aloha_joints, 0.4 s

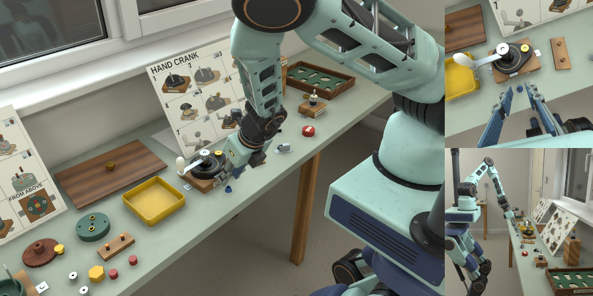R joints -72 53 -47 141 143 28 83, 411 129 800, 44 -2 -90, -1 -100 1, 34. Torso joints 365. Camera -155 601 1418, 64 -50 -58, -64 -77 -3
[-1.264, 0.925, -0.814, 2.454, 2.488, 0.485, 1.457, 0.25, 0.365]

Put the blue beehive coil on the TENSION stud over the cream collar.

[-1.257, 0.952, -0.802, 2.442, 2.505, 0.501, 1.458, 0.25, 0.365]
